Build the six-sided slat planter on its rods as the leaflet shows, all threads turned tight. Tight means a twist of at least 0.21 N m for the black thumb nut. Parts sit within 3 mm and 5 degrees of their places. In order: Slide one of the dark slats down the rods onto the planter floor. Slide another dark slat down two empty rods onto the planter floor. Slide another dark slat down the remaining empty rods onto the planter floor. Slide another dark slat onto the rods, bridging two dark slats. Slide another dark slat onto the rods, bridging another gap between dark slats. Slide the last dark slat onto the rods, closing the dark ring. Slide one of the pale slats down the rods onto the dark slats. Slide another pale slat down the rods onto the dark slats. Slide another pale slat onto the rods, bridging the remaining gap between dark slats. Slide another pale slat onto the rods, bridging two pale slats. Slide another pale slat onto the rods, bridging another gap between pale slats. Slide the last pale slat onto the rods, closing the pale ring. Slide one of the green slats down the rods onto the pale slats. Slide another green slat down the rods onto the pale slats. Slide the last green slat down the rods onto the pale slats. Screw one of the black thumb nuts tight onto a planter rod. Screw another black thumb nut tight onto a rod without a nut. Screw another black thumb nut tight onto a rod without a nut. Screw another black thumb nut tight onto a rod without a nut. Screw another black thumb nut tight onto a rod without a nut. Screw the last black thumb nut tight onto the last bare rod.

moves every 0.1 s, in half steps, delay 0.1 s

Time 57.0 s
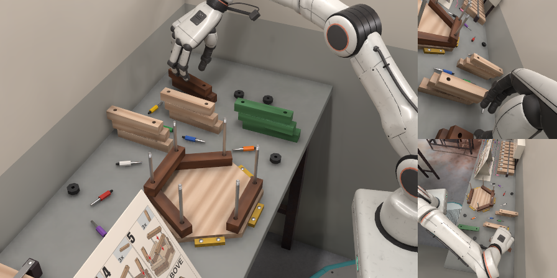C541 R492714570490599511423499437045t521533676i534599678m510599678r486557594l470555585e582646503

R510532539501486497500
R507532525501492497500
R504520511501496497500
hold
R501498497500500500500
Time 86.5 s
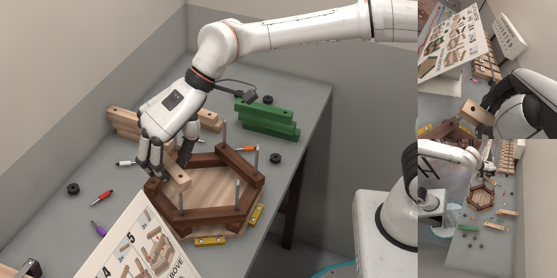C541 R481696446494600501418495443023t521543676i534587678m509588678r486560580l469559572e608614450

R503510501
R504510501
R503510501
R503510501
R503508501
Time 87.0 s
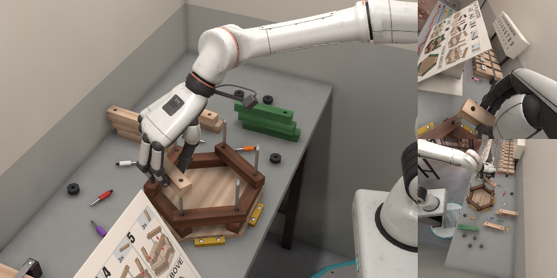C541 R481700446494600501418495443023t521543676i534587678m509588678r486560580l469559572e608614450

hold
hold
hold
R501520502499500498500
R501542502500500494500
R500562500500500494500
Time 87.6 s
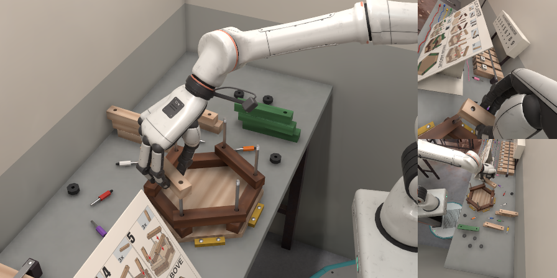C541 R481702446494600500418496443023t521543676i534587678m509588678r486560580l469559572e607614451

R500570500501500496500
R501564502501500497500
R501550502
R501528502
hold
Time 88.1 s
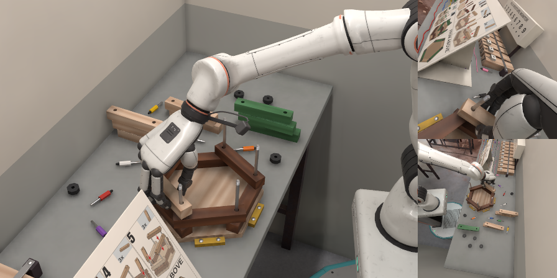C541 R481718446499600501418500443023t521543676i534587678m509588678r486560580l469559572e600616452

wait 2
R502500499t503529491i497486496m499486494
Rt501510498i499495499m500495499
Rt500499500i500501500m500501500
R503498501t500499500
R503496501t500499500i500502500m500502500
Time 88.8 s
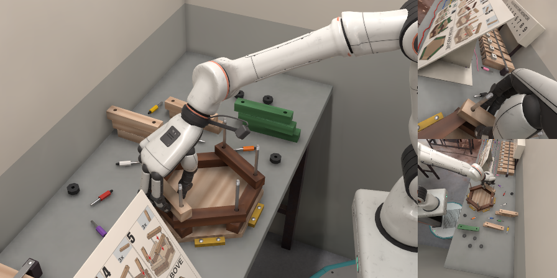C541 R481720446498600501418499443027t521540677i534588678m510589678r486560580l469559572e599616452

R503490501t500499500i500502500m500502500
R503478501t500495500i500506500m500506500r500499502l500499502
R501460502t500491500i500509500m500510500r501496504l500500504
R502430510500504500500t500494500i500508500m500508500r500498508l500498504
R503404526500512500500t500498500r500499506l501497508
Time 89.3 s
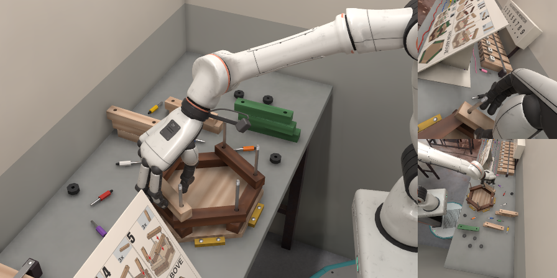C541 R481714447498600501418499443042t521533677i534597678m510598678r486557583l468559575e601616452

R505400556499534498500r500500504
R506414579499558498500m499500500r500500503l501501504
R505442590500568500500r500500503l501500503
R504466592500570500500r500500503
R503488590502570499500r500500503
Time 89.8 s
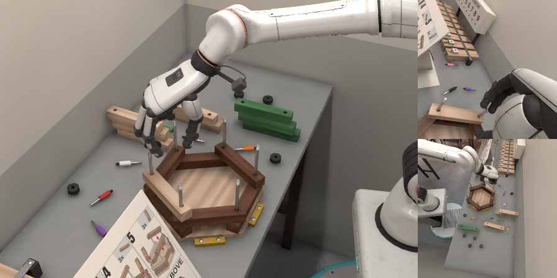C541 R482692465499600500401499484045t521533677i534599678m509600678r486557590l470556583e612614450

R503498590502568499500r500500503l500499501
R505506588502568499500
R505512588504566499500
R503518589504568501500
R504524592504572501500
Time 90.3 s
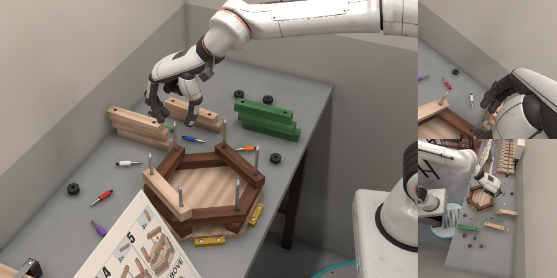C541 R483693489500600499411500546045t521533677i534599678m509600678r486557594l469555585e613614450

R504528599504576499500
R504534603504580499500
R504540605504582499500
R504546605504582499500
R504548603501580497500
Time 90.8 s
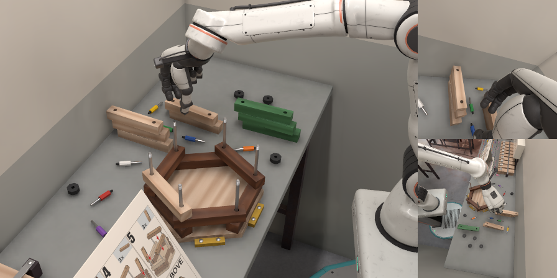C541 R484701516499600499465501594045t521533677i534599678m509600678r486557594l469555585e599617455

R504552603501582497500
R505556600503584497500
R505560590504578499500
R505558577502568499500
R505550554501548497500
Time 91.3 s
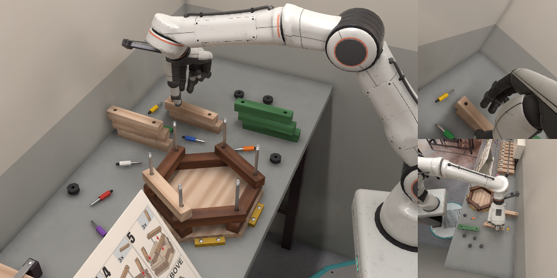C541 R484715542499600500537501593045t521533677i534599678m509600678r486557594l469555585e573631468

R503538531501526497500
R502520510
R503506503502502499500
R502500499
hold
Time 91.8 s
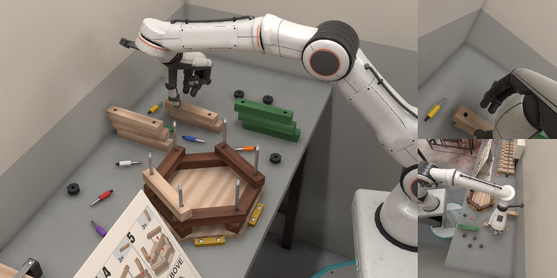C541 R485721548500600500553500584045t521533677i534599678m509600678r486557594l469555585e564641474

R501502497t500503500i500497500m500497500
R501516497t500505500i500495500m500495500
R499534498t500505500i500495500m500495500
R500540500498500501500t500505500i500494500m500495500
R500532500t500504500i500495500m500495500
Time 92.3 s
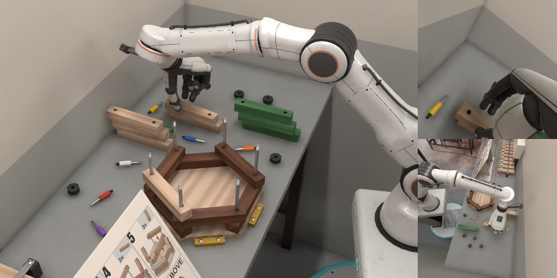C541 R484727548500600500553500585035t521538677i534594678m509595678r486557594l469555585e563642474

R502520499t500504500i500494500m500495500
R502510499t500504500i500494500m500495500
R502502499t500499500i500499500m500494500
Rt501513497i499494498m500495498r500500499l501501499
Rt503528491i498488496m500489495r500500496l501501496
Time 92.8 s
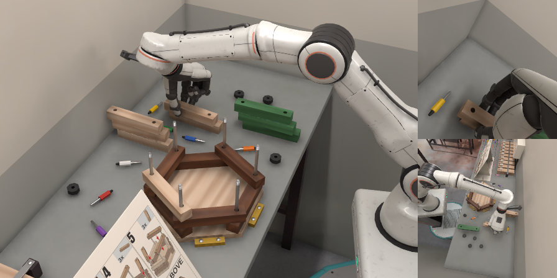C541 R484730548500600500553500585027t521540677i534589678m509588679r486557594l469555585e562643475

Rt504541484i497482493m499484491
Rt504539485m499483492r500500496l501501496
Rt504539485i496480493m499481491r500500496l501501496
Rm499481492r500500496
Rr500501496l500501497
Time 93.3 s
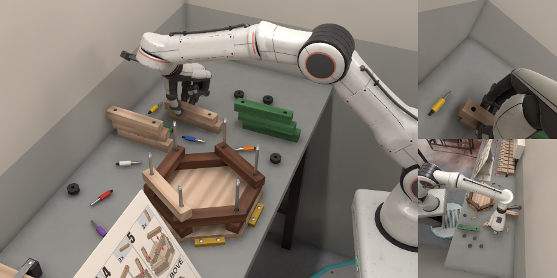C541 R484731548500600500553500585023t522543676i534588678m509588678r486557587l470557578e562644475

Rr500501496l500501497
R503498497
Rr499501496l500501497
hold
hold
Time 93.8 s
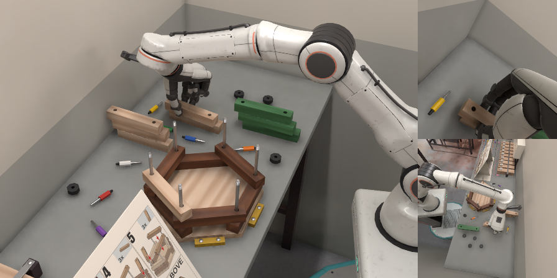C541 R484731547500600500553500585023t521544676i533588678m508588678r486558582l470558574e563643475

R502480499r500502498l500501499
R502456495500498500500
R503426480500494500500
R506410457502488499500
R508406433501480497500
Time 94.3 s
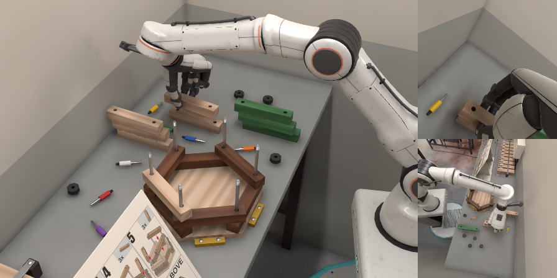C541 R485720545500600500551500586023t522544676i533588678m508588678r486560580l469560573e565640473

R511408413501472497500
R512420400501466497500
R514432393501464497500
R514440388501462497500
R514448388501462497500
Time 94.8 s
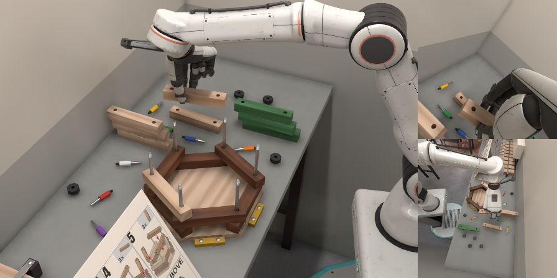C541 R487698519501600502523497597023t522544676i533588678m508588678r486560580l469560573e581625459

R513462391501462497500
R513476397499464498500
R510496428499474498500t503538485r499501499
R506510459499484498500
R503512484
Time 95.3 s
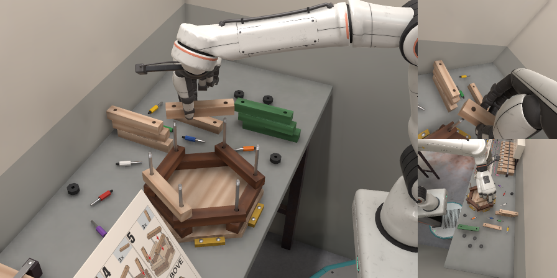C541 R490692495502600505493495600023t521544676i533588678m508588678r486560579l469560572e598617450

hold
hold
R503498501498500501500
hold
R503500501
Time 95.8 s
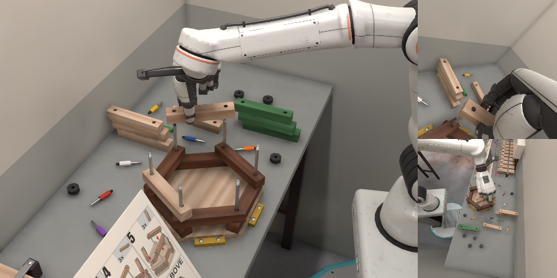C541 R490694493502600504491496599023t521544676i533588678m508588678r485561579l469560572e599616449

R501506502500502500500
R501508502
R500510500
R502510499
R502510499
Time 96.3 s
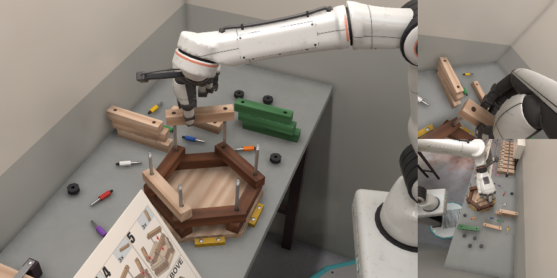C541 R490696494502600504492496600023t521544676i533588678m508588678r485561579l469560572e598617449

R502508499501500502500
R500508500
R502508499
R502510499
R503510501
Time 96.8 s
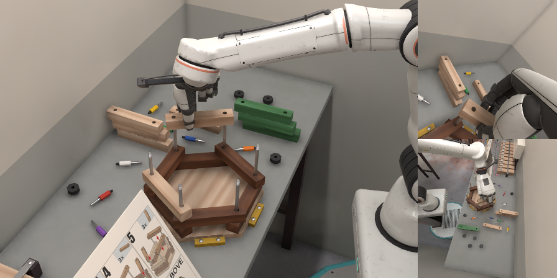C541 R490699493501600505492495600023t521544676i533588678m508589678r485561579l469560572e598617449

R503508501
hold
R502498499
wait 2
R503518501498500501500
R503540503494500502500
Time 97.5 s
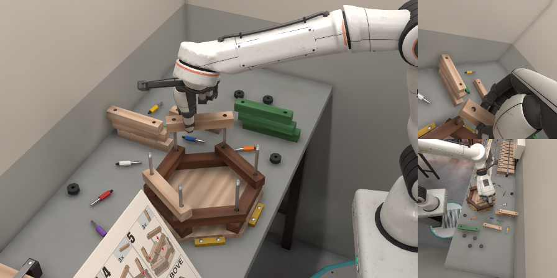C541 R490700494501600505492495600023t521544676i533588678m508589678r485561579l469560572e597617449

R503562503494500502500
R505568502495500504500
R503564503
R503548501
R502526499500500500500
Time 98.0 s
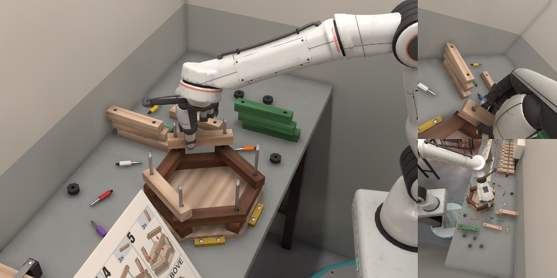C541 R490716494499600501492499600023t521544676i533588678m508589678r485561579l469560572e595618450

hold
R503498501
hold
Rt503537486i498480493m499481491r500501500
hold
R502500499t501519494i499490497m500490496
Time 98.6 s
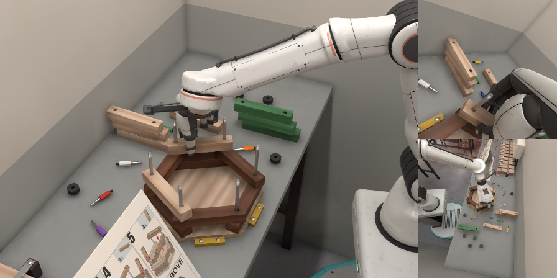C541 R490719494499600501492499600023t521544676i534588678m508589678r485561579l469560572e594618451

Rt500501500i499500500m501500500r500499500
Rt500499500i499501500m500501500
Rt500499500i499502500m500502500
R503498501t500499500i500502500m500502500
R503494501t500498500i500503500m500502500
R503486501t500492500i500508500m500508500r500498503l501497503
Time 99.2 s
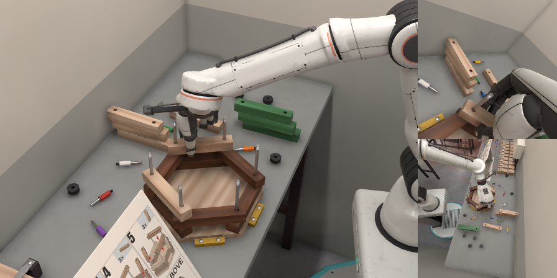C541 R490720494499600501492499600029t521541676i533591678m508591678r486560580l469560573e594618451

R503474501i500508500m500508500r500498509l500498504
R502460512500502500500l501497508
R500444530500508500500t501499500r500499505l500499505
R499452560500518500500r500500503
R497476591498528501500r500500503l501500502
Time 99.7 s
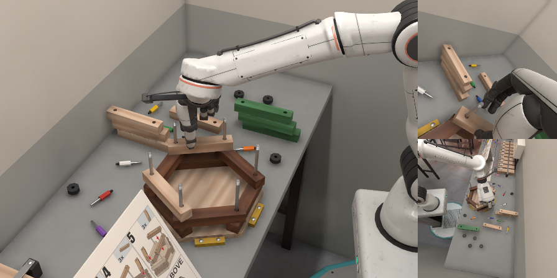C541 R490711497499600501494499600045t521533676i533599678m508600678r486558588l469556580e595618451

R496506610498534501500r500500503l501500502
R496524617500536500500r500500503l501500502
R496538612502536499500r500500503l500500502
R498548610502536499500l500500502
R497556603502534499500
